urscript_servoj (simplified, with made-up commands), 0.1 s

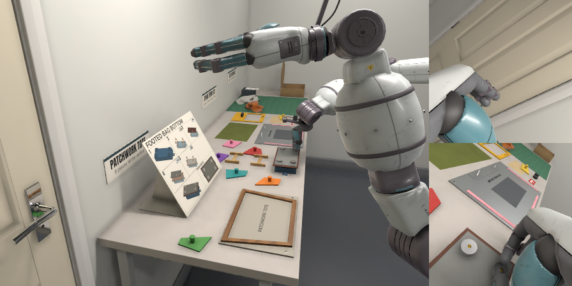R joints 96 59 -95 102 48 -96 131, 682 -442 49, 2 1 -100, 13 -99 -1, 8, tips 24 37 133, 27 75 135, 9 56 78. L joints 69 24 2 114 11 -81 107, 839 367 587, 89 -45 -9, -43 -88 19, 119, tips 21 14 152, 30 -130 154, 6 -130 154. Torso joints 483. Base. Camera 672 1017 636, 26 -89 -36, -96 -28 -1
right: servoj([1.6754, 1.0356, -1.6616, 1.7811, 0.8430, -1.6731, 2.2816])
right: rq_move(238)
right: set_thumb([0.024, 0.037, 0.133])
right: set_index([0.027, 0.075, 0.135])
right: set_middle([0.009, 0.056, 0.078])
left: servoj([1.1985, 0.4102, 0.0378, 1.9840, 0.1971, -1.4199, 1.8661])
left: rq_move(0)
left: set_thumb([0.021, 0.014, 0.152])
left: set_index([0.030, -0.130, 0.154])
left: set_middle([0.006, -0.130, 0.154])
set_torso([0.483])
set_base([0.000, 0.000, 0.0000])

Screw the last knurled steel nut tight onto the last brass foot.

right: servoj([1.6381, 0.9273, -1.5760, 1.6033, 1.0592, -1.8905, 2.6489])
right: rq_move(255)
right: set_thumb([0.025, 0.043, 0.131])
right: set_index([0.028, 0.069, 0.132])
left: servoj([1.2000, 0.4098, 0.0371, 1.9838, 0.1977, -1.4196, 1.8657])
left: set_thumb([0.021, 0.013, 0.152])
set_base([0.000, 0.000, -0.0002])
